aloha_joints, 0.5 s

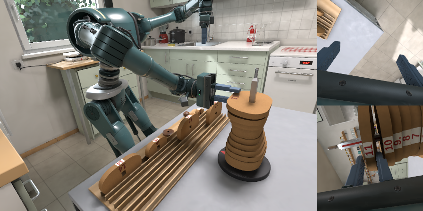R joints 84 47 -123 106 -17 -88 34, 585 -309 221, 92 -39 0, 0 0 -100, 24. L joints 104 40 -86 97 102 -102 58, 463 176 342, 0 0 -100, 0 100 0, 110. Torso joints 409. Base. Camera 517 -852 433, -29 86 -41, 96 28 -8
[1.812, 0.704, -1.496, 1.689, 1.784, -1.776, 1.015, 1.00, 1.474, 0.818, -2.141, 1.850, -0.298, -1.543, 0.588, 0.22, 0.409, 0.000, 0.000, 0.000]

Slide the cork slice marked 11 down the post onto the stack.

[1.809, 0.704, -1.497, 1.690, 1.782, -1.773, 1.014, 1.00, 1.482, 0.816, -2.145, 1.948, -0.240, -1.600, 0.568, 0.22, 0.411, 0.000, 0.000, 0.000]
